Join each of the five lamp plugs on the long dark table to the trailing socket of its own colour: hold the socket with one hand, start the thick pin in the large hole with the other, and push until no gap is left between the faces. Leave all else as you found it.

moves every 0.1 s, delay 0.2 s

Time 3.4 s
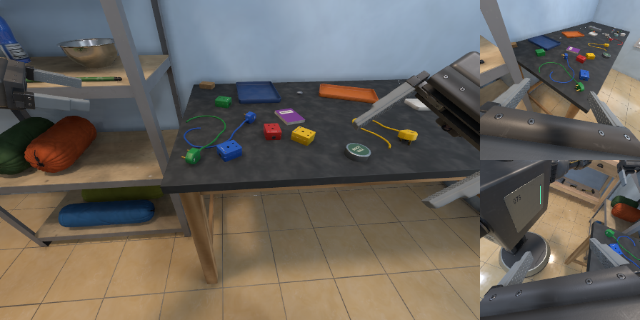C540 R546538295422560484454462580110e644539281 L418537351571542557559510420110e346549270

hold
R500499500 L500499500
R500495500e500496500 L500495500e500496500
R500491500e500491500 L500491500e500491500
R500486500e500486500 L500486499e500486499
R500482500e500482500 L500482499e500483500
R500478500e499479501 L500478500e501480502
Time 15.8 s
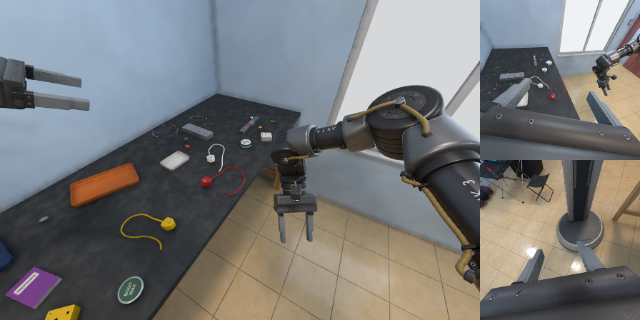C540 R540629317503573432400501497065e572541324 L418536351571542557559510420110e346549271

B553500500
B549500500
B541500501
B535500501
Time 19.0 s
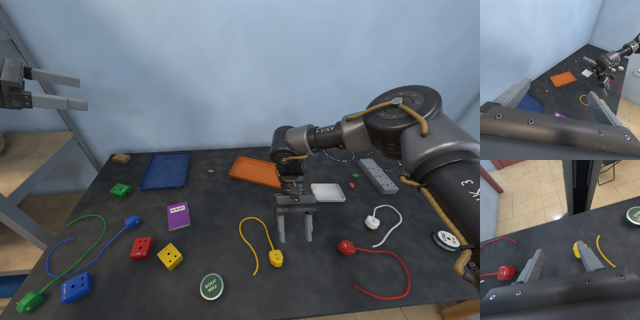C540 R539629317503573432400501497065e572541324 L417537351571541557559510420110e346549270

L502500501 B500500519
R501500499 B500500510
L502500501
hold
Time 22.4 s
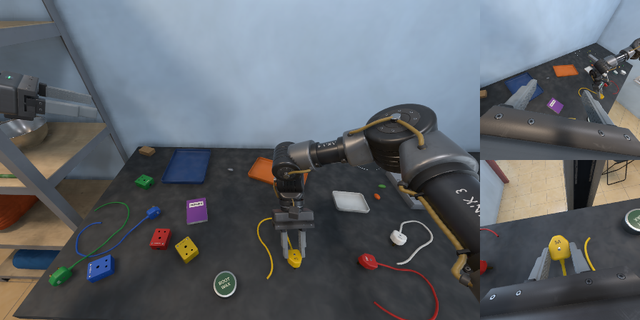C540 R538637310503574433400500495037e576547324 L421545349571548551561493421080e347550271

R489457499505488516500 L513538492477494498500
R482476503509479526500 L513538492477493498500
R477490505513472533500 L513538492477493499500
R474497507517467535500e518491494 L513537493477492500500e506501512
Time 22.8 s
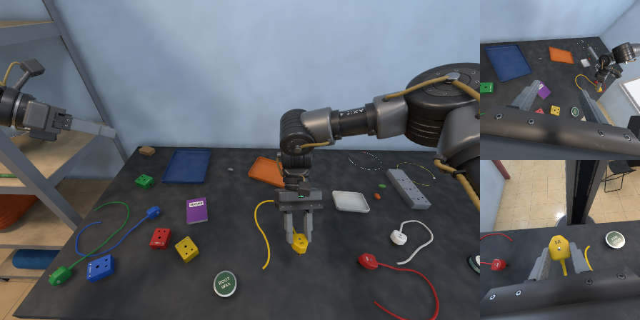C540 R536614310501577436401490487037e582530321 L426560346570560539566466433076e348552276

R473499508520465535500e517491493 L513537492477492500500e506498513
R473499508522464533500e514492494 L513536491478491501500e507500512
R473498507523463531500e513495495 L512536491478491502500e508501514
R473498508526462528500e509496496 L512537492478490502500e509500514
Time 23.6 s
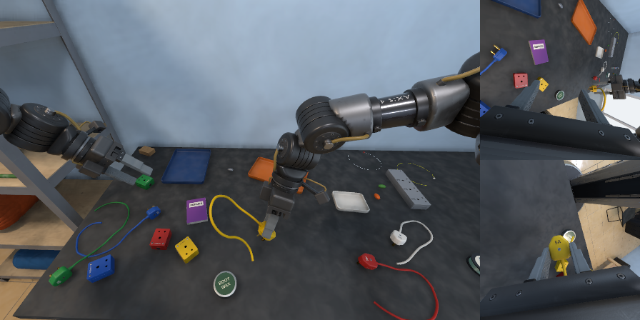C540 R515611315472592473488469406037e591524316 L436591340563577512578439483076e354554286

R474497508534461513500 L512536492480488506500e513501520
R474497508536461510500 L512536491481488507500e515501519
R474496508538462508500 L512536491481489508500e518505523
R474495508538463504500 L512535492481489508500e520504523
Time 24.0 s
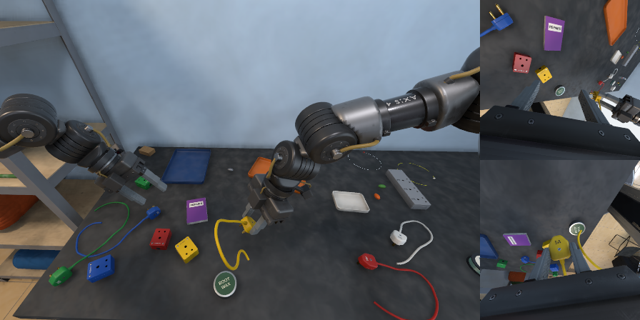C540 R505610319460591496544516412037e590522316 L441605336556583497582444513076e359555294

R474496508540464501500 L512536492481488509500e522506522
R475496509541466498500 L511535493482487510500e523509523
R475496508542467496500 L511536492483488511500e525508523
R475495508543468492500 L512536491483488511500e526506522
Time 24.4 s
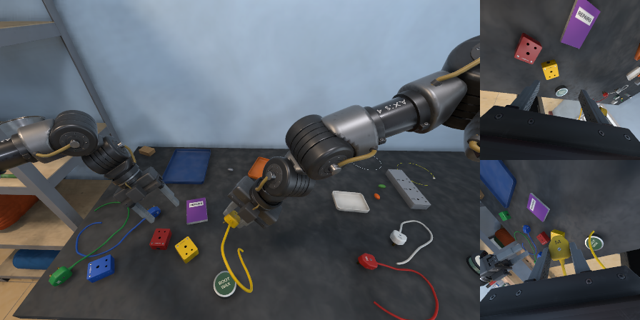C540 R494608322450584520577554465037e583521317 L446620333548586483583461539076e367557303

R475495507543470490500 L511534492484488512500e528509523
R475495507543472487500 L510529493486489511500e526511519
R476498504540475485500 L508523495490492509500e521508513
R477507497529481483500 L504514496494495505500e512501509
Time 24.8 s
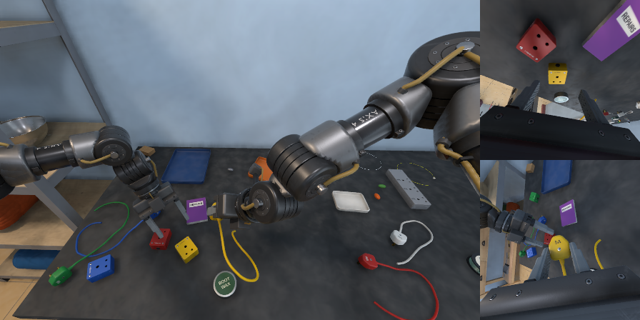C540 R483606326443571542582546534037e571522319 L450634330539587469579486560076e378560312

R478515490515488482500 L501505498e505496505
R483518487504494486500 L500501499
R491514489498499491500 L500500500500500500500
R498509494497501496500
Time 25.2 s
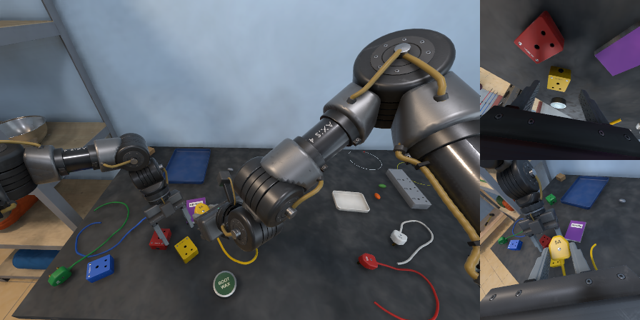C540 R474609325445564553573507568037e550521318 L452641328534586463574500567076e384561316

R501503498498500498500
R501500500
hold
hold
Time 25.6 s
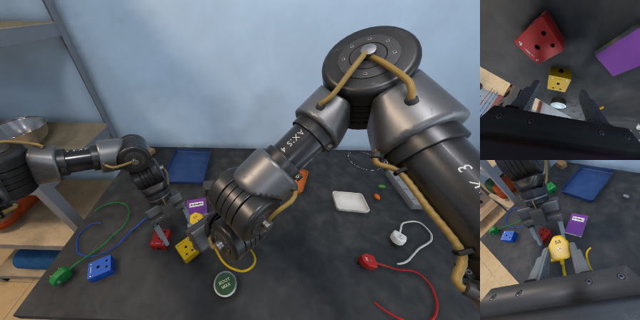C540 R472613322450570551573502569037e542520316 L453641328534586463574500567076e384561316

hold
hold
hold
hold
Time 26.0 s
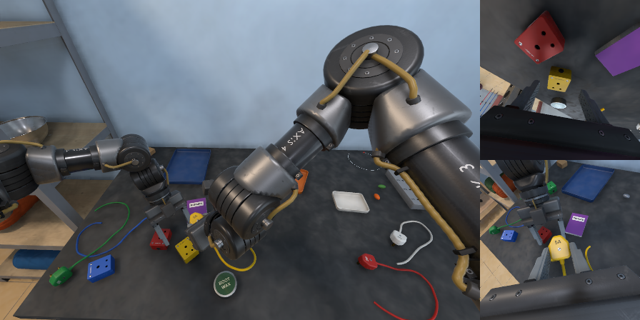C540 R472613322450570551573502569037e543520316 L453641328534586463574500567076e384561317

hold
L500501499
R500502499499500499500 L502506497
R499505498498501498500 L504513494
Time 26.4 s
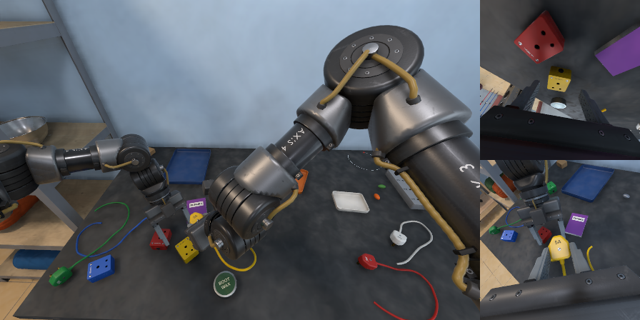C540 R472613322450570551573502569037e543520316 L453641328534586463574500567076e384561316

R497510496496501496500 L507522491
R495513494495500494500 L508527489499499500500
R494514493494500493500 L508525490
R495514492493501492500 L506518493500500500460
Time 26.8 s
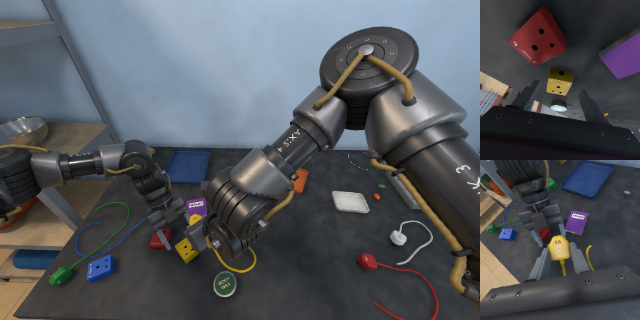C540 R471615322452573549573502568037e541521316 L454646326534586463574500567076e385565317

R495514492493501492500e489510500 L504510496500500500460
R495514493494500493500e493518503 L501504498500500500460
R493517495494500494500e493521504 L500501500500500500460
R490521498495500495500e490527504 L500500500500500500490
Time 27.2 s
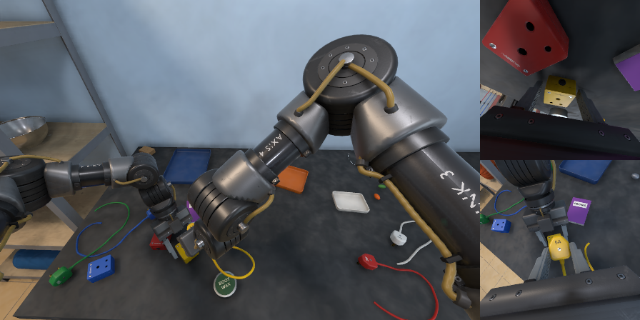C540 R469621319461581543574500567037e535523315 L457654323534586462574500567059e387570317

R485525503e491535506 L500500500500500500490
R483529506e491543506 L500500500500500500490
R484526506e494541505
R488520505500500500500e497537504
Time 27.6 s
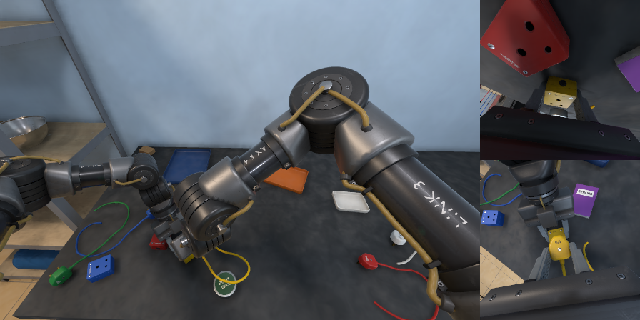C540 R465629318467587537574500567037e532534317 L457654323534586462574500567050e387570317

R493510503e500525503
R498504501e501516503
Re501507502
hold
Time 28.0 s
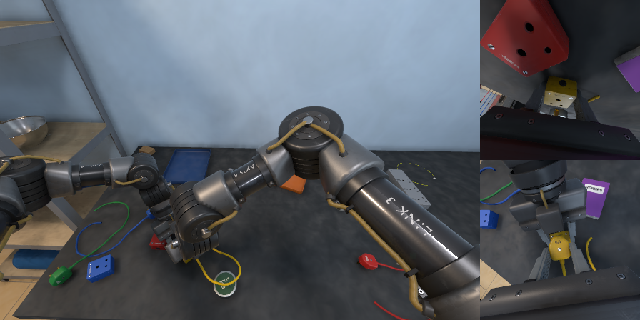C540 R460637320467587537574500567037e531548319 L457654323534586462574500567049e387570316

hold
R500502501499501499500
R500505502498501498500
R500508502
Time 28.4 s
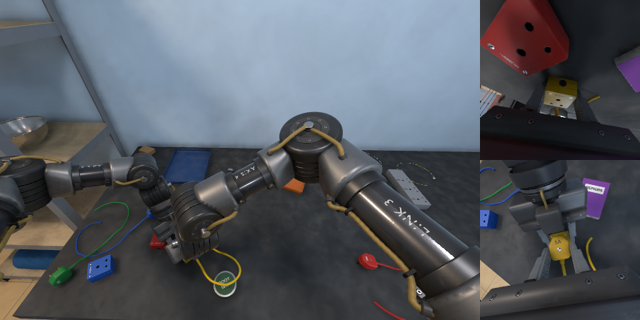C540 R459638320467587537574500567037e532550319 L457654323534586462574500567049e387570317

R500510500
R500510500499500500500
R501508500
hold
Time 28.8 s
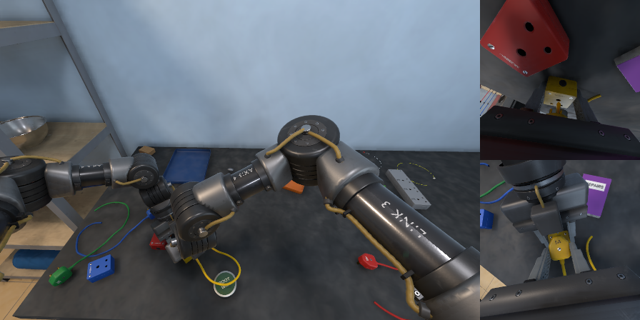C540 R459641321469588536574500567037e531552319 L457654323534586462574500567049e387570317

R501503500
hold
hold
hold
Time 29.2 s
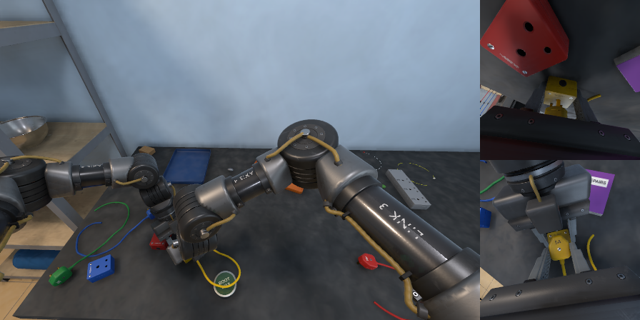C540 R459643321468588535574501567037e532554319 L457654323534586462574500567049e387570317

R501504500
R501508500500500499500
R501512500499500499500
R501516500e501518499
R501519500498501498500e501523499
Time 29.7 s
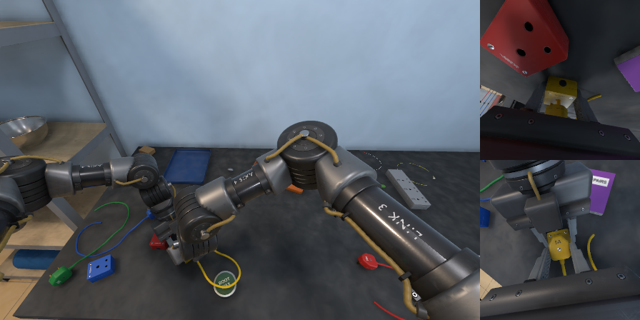C540 R459644321468588535574500567037e531554319 L457654323534586462574500567049e387570317

R501520500e501523499
R501518500e500517499
R501517501e500513499
R501517501496500497500e499510499
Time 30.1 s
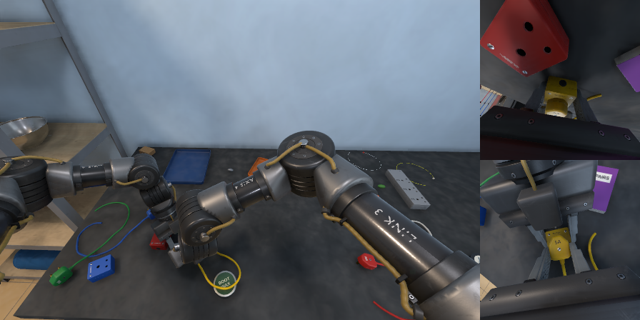C540 R459647321468588536574500567037e532560320 L456655324534586462574500567049e386571317

Re499510499
hold
hold
R501511501498500498500 L500501500
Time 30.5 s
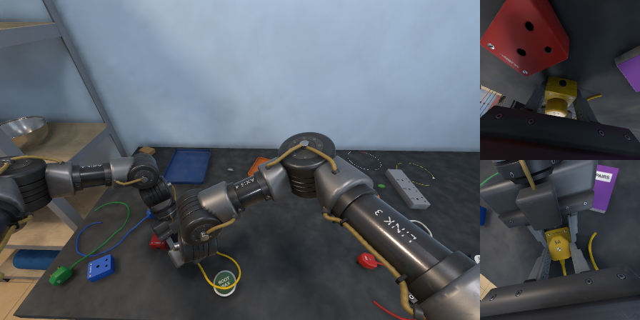C540 R459647321468588535574500567037e532560320 L456654324534586462574500567049e386570317

R501506501499500499500 L500502500500500500500
R500501501500500500500
R500497501501501500500 L500503500
R500496501
hold
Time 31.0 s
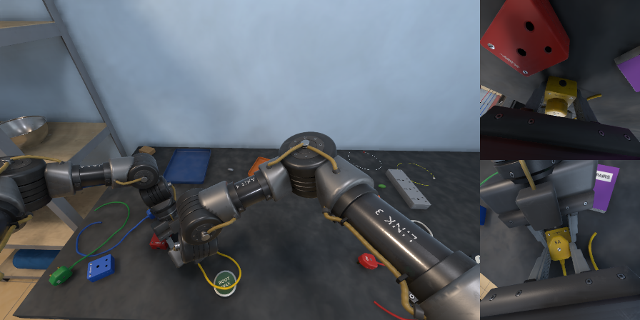C540 R459646320468588535574500567037e533560320 L457654323534586462574500567049e387570317

R500496500501500501500
L500503499501499501500
hold
hold
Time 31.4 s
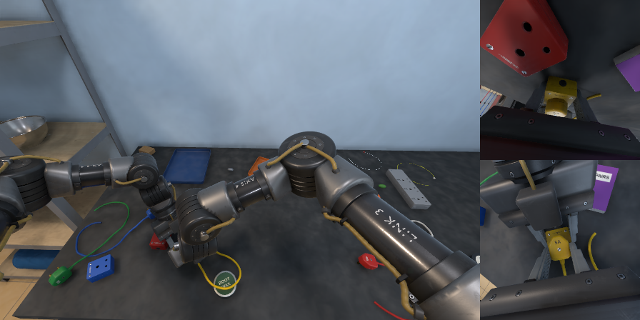C540 R460646320468588535574500567037e533560320 L457654323535586462574500567049e387570317

hold
R500499500 L499502499
R500500500 L500501499500500500521
hold
hold
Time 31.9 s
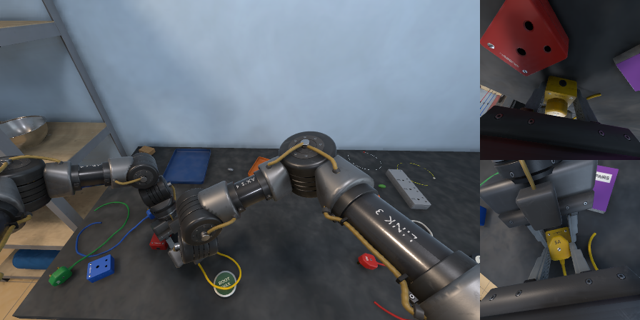C540 R459646320468588535574500567037e533560320 L457654323534586462574500567049e386570316

hold
L499499501
L497494503
L495486505
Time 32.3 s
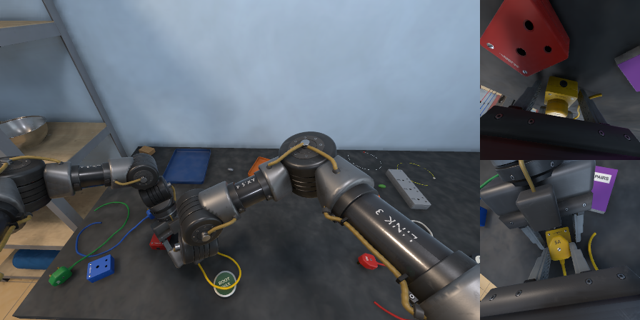C540 R459646320468588536574500567037e533560320 L457654323535586462574500567070e386570316

L492476509
L490470512e495476500
R500500500 L490473511
L493481508
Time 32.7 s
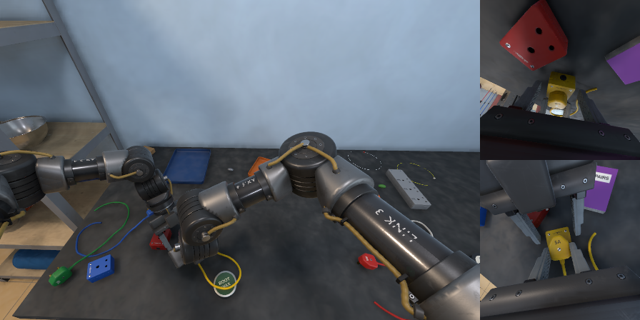C540 R460646320468588535574500567037e533560320 L454647326535586462574500567070e385567316

L497490504
R500500500500500500516
hold
L500500499
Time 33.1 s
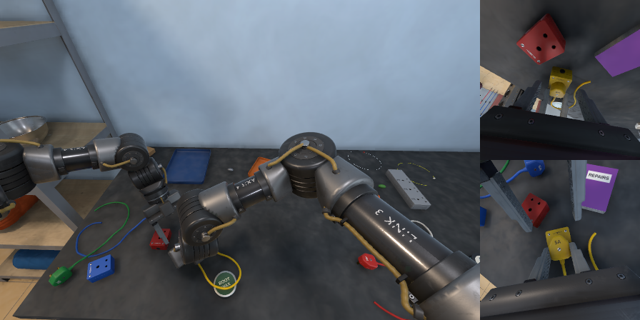C540 R459646320468588535574500567037e533560320 L452641329535586462574500567070e384560316

hold
R501499499
R503492497 L500497502501500500500
R507484494500500500511 L499494504503501499500
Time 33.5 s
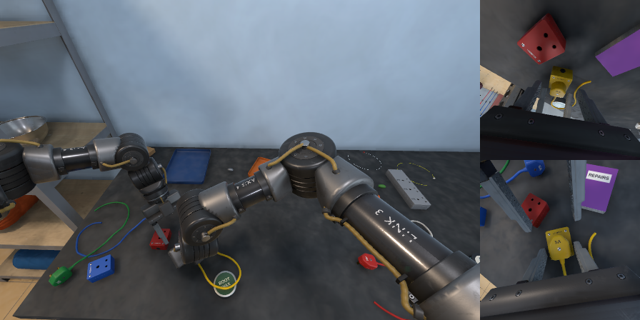C540 R459646320468588535574500567053e533560320 L452641329535586462574500567070e384560316

R515475490500499500500 L500491506508505497500
R526471488500498500500 L501491508513508495500
R542477490500496501500 L503491510518511494500
R556489494500493501500 L506491512521513494500
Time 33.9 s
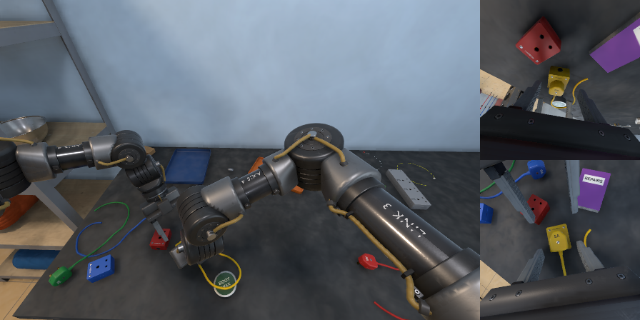C540 R464639317467588535574500568064e535556320 L452638330535588467577493564070e383559315

R564498497500491502500 L507491513522514494500
R567501497500491502500 L507492513522514495500
R568503497500491503500 L505492512523514497500
R568503497501490503500e602517488 L505491511524514498500
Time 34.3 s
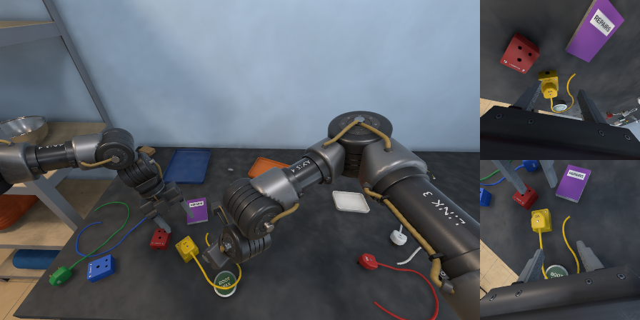C540 R486635315462587532567501575064e555552325 L453635335539591486585470544070e377557312

R569502497501490503500e607519474 L505491511523514499500
R568502496501491503500 L506491511523513500500
R568502497501491503500 L505490512523513501500
R566502497501491503500 L504490512523513502500
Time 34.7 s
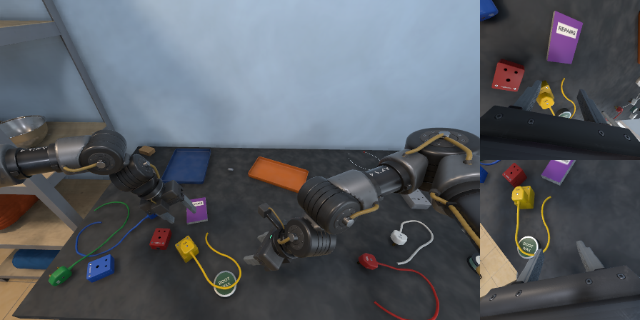C540 R513635314454585528556503583064e595557320 L455631340541591508590459514070e374555309

R567502498502491503500e585508424 L504491511523514503500e495497495
R567501497502491503500e571499421 L504491511523513505500
R568501498502491503500e557495421 L504490512523512506500
R567502498502491504500e544493425 L504490511523512507500
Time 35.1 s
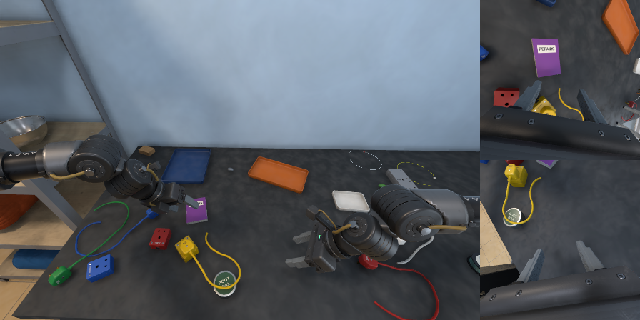C540 R540636312448582524545503589064e633565295 L457627345541586529591462483070e371556307

R567502498502491504500 L504490511523512508500
R567502498502491503500 L504490511522511509500
R568501498502491503500 L504491511520509509500
R566501497503491504500 L503492509517508508500
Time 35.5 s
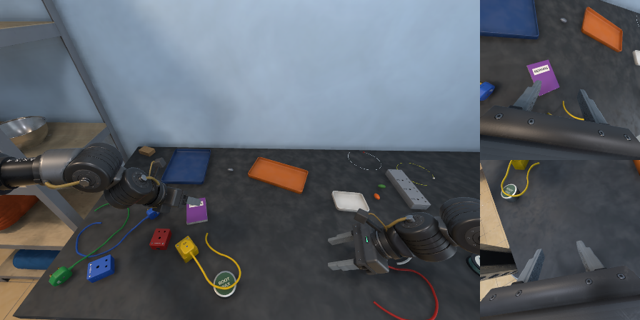C540 R567637311441579519534503594064e653562264 L459623349539578549589481459070e371556307

R566502497503491504500 L502495506512505505500
R562502497502492504500 L501497503506502502500
R549501498501494503500 L500499501502501501500
R533501499501496501500
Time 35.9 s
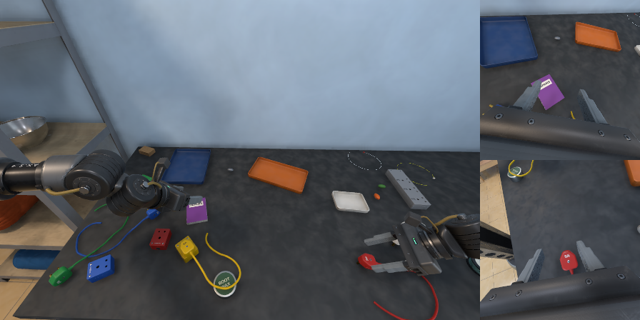C540 R594637310435575514522500598064e658559246 L460621353537570561586499448070e372558307

R517501500 L500501500500500500500
R505500500500499500500
hold
hold
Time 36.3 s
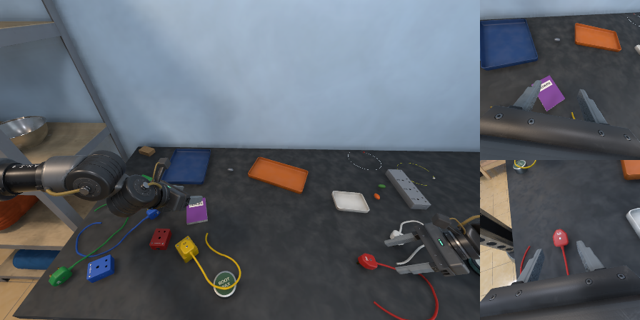C540 R607638309433573512517499599064e658559243 L460621353537570561585500448070e372559307

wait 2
R496504501
R492510502500499500500
R487517502
R483522503500499500500
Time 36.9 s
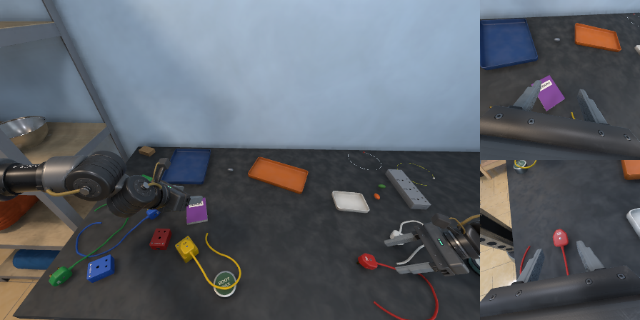C540 R606638310433573512517499599064e658559243 L460621353537570561585500448070e372559307

R483522502
R485519502
R490512502
R493508501e499500508
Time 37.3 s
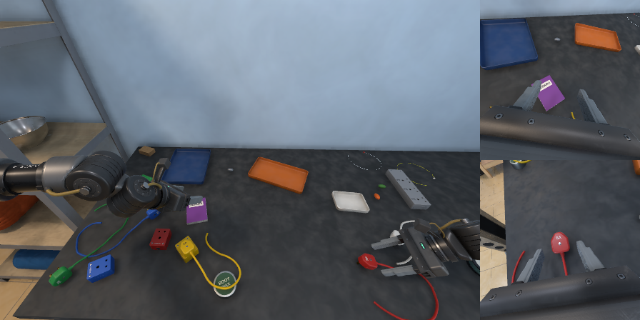C540 R600646311432573511515500599064e657562249 L460621353537570561585500448070e372559307

Re499497503
R499501500
hold
R500501500500500500460
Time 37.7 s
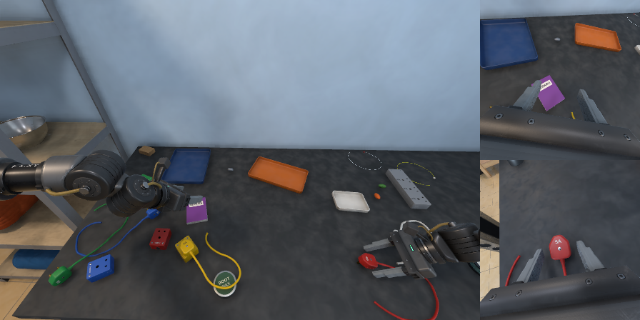C540 R597649311432573511515500599064e657562252 L460620353537570561585500448070e372559307

R500500500500500500460
R500500500500500500460
R500499500500500500460
R500499500500500500460
